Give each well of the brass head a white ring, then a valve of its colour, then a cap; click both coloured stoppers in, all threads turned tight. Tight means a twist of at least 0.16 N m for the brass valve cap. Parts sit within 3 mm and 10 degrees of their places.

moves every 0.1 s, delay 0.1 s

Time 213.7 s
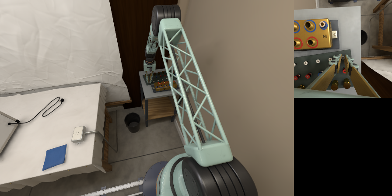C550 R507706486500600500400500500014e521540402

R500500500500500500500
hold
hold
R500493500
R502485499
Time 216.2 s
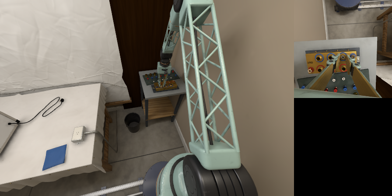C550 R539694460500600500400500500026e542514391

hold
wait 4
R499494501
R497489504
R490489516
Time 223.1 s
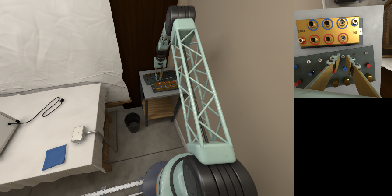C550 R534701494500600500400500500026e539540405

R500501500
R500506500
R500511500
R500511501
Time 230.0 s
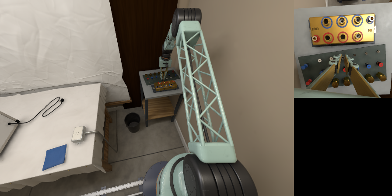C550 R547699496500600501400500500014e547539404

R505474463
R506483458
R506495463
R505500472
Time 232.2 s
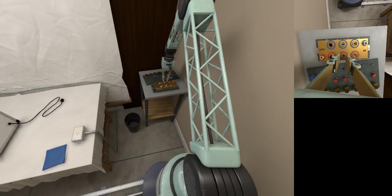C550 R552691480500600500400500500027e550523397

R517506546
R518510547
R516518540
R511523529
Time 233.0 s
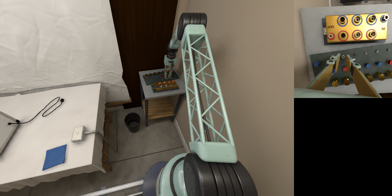C550 R561701502500600499400500499027e556547407

hold
hold
R500506500
R500511500
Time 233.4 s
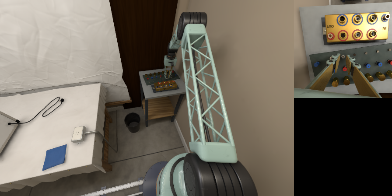C550 R560702502500600500400500499027e556547407

R500512500
R500508500500500500485
R500503500
R500501500501501500500
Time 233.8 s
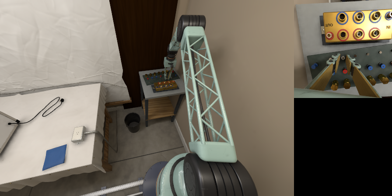C550 R560706502500600500400500499016e556550408

hold
hold
hold
R500500500499500500496
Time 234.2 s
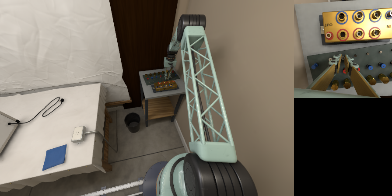C550 R560706502500600501400500500014e556549408

hold
hold
hold
R500491500
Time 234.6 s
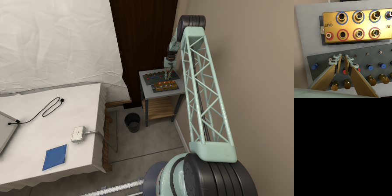C550 R560706502500600500400500500014e556550408

R500481498
R502469486
R504467472
R507474458
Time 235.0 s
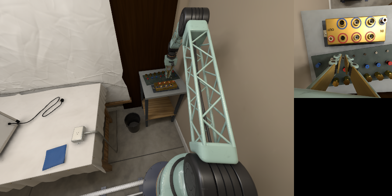C550 R561695496500600502400500500014e556536403

R509486449
R510496446
R510497448
R508501456
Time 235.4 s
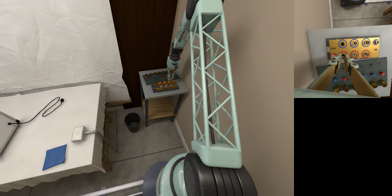C550 R565690475500600503400500500014e559518394

R506505467
R503509482
R501511493
R500509499
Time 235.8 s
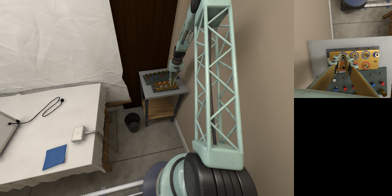C550 R567693465500600501400500500014e560516392

hold
hold
hold
R500500500500500500512
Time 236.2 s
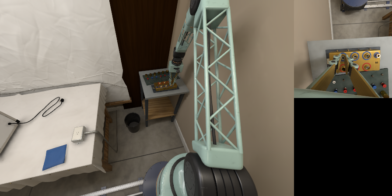C550 R567694465500600500400500500014e560517393

hold
hold
hold
hold
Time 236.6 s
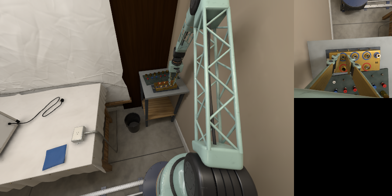C550 R567694465500600500400500500026e560517393

hold
R500495500
R501490503
R503490515
R505495528
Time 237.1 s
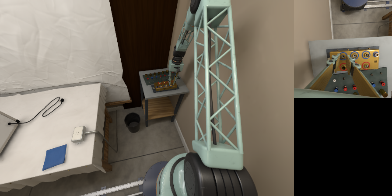C550 R567691468500600500400500500026e560516393

R506500539500500500500
R508502545
R509503548
R509505549
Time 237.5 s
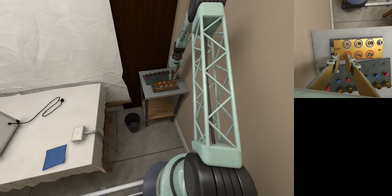C550 R570691486500600499400500500026e562529399

R508507547
R507512544
R506518533
R504520521
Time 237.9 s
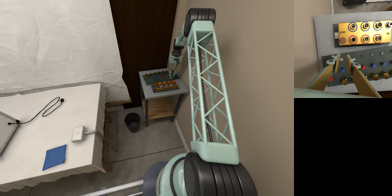C550 R573696503500600498400500500026e563547406

R502518510
R501513503
hold
hold
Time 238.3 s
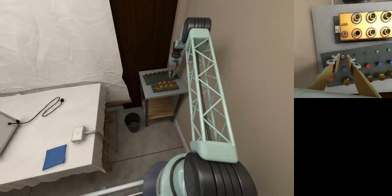C550 R574701506500600500400500500026e564552408

hold
R500506500
R500512501
R500513500
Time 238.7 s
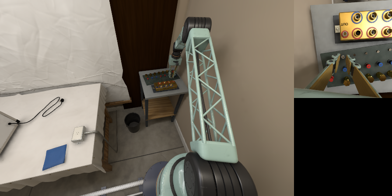C550 R574704506500600500400500500026e564553408

R500508500500500500485
hold
R500501500
hold
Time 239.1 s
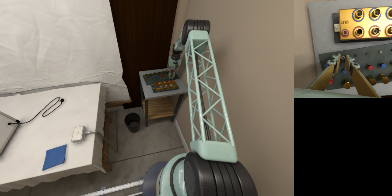C550 R574706506500600500400500500014e564555409

hold
hold
R500500500500500500496
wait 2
R500493500
R500485498
R497475490
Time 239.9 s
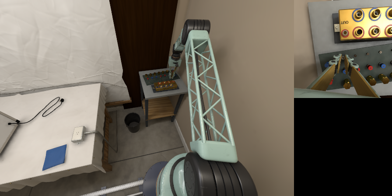C550 R574704506500600501400500500014e564552408

R492472480
R488476468
R486483460
R485491458
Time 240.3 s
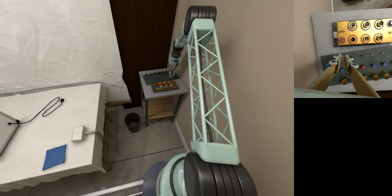C550 R570694496500600502400500500014e561533401

R485493461
R488499470
R492503479
R496508489
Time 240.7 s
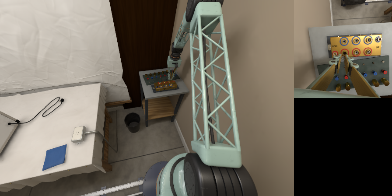C550 R565692481500600502400500500014e558523397

R499509496
R500506501
hold
hold
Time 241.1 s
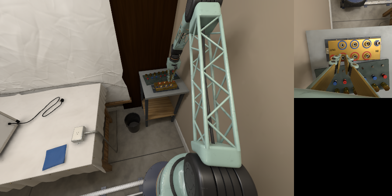C550 R564694479500600500400500500014e558525397

hold
R500500499500500500512
hold
R500500500
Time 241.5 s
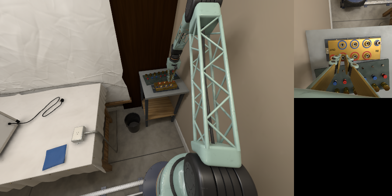C550 R564694479500600500400500500014e558524397

hold
hold
hold
hold
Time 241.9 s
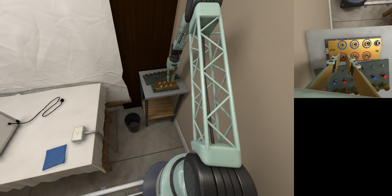C550 R564694479500600500400500500026e558525397

hold
R500495500500500500504
R501491503500499500500
R502491514
R504496527500499500500
R505502539
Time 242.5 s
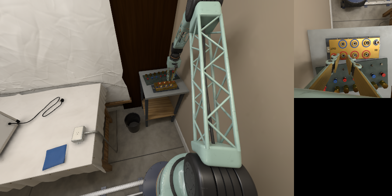C550 R564691483500600500400500499030e558527398

R506505545500499500500
R506507548501499500500
R506507548
R506507546502499500500
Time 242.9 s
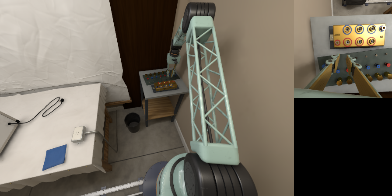C550 R567693502500600498400500498030e560546406

R505508544
R504510535503499499500
R503511525503499499500
R501511514503499500500
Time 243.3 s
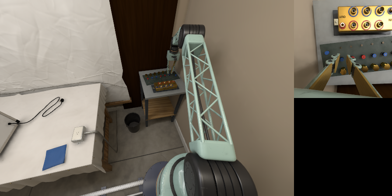C550 R569696518500600498400500496030e561566412

R501510506
R500505501
hold
hold
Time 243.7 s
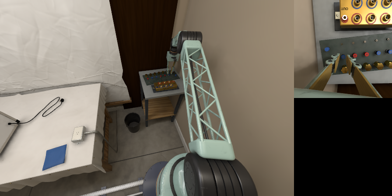C550 R570699521500600500400500496030e561568412

hold
R500507500
R500513500
R500514500
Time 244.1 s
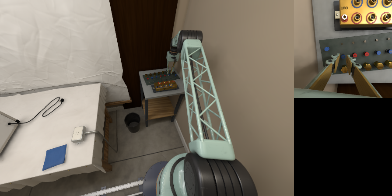C550 R570701521500600500400500496030e561570413

R500508500500500500484
R500503500
hold
hold
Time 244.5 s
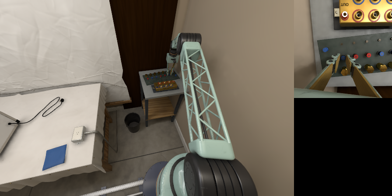C550 R570704521500600500400500496018e561572413

R500500500500500500493
hold
hold
hold
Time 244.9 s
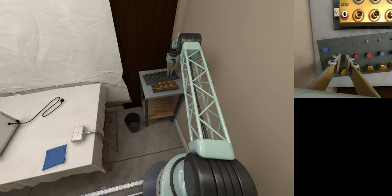C550 R570704521500600500400500496018e561572413

hold
R500492500
R500484498
R499475487
R498472475
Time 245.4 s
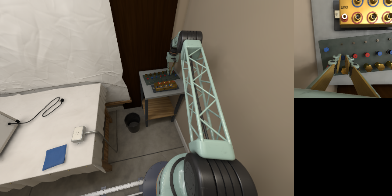C550 R570699518500600501400500496018e561563411

R498476462
R498484453499500500500
R498492449
R498492449
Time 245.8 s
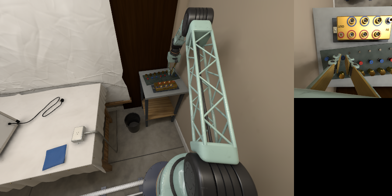C550 R569691500500600504400500496018e560536403

R497493449
R497494449
R498494451
R498495455
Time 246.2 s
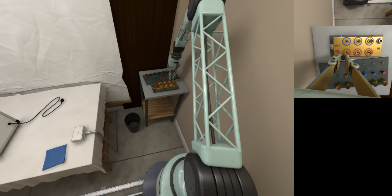C550 R567688478500600503400500496018e560519394

R498499462
R499502471
R499507484
R500509495
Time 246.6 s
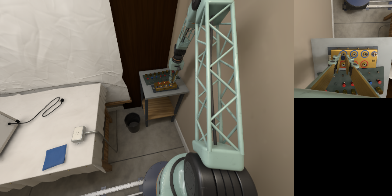C550 R567689465500600502400500496018e560512390

hold
R500502501
hold
hold
